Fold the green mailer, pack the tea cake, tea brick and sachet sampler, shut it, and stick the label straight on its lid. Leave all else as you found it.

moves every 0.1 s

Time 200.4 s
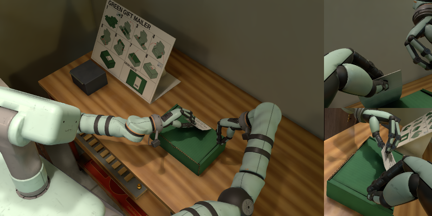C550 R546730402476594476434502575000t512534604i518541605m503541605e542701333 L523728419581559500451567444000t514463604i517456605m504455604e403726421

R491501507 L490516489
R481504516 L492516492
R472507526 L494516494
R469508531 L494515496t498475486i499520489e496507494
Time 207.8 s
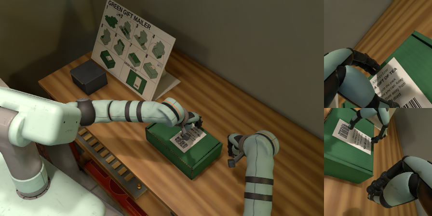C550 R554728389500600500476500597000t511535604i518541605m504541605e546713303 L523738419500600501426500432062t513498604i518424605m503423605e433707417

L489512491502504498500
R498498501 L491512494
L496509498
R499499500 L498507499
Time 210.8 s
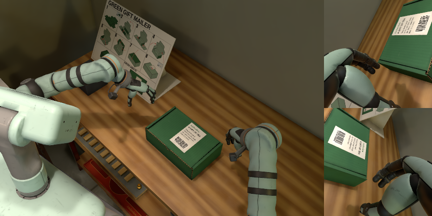C550 R554721389500600500476500597041t512512604i518566606m503565605e548709303 L478724443500600500402500479070t513502605i517419605m503420606e386704438

hold
L499499500
hold
hold
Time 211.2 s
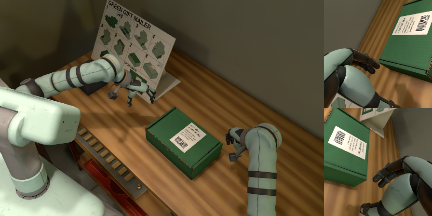C550 R553721389500600500476500597041t512512604i518566606m503565605e548709303 L478724443500600500402500479070t513502605i517419605m503420606e386704438

hold
hold
hold
hold
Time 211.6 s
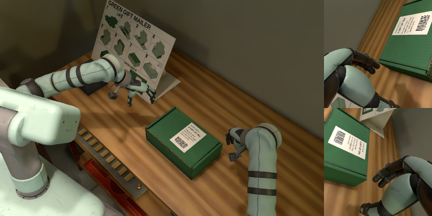C550 R553721389500600500476500597041t512512604i518566606m503565605e548709303 L478724443500600500402500479070t513502605i517419605m503420605e386704438

done
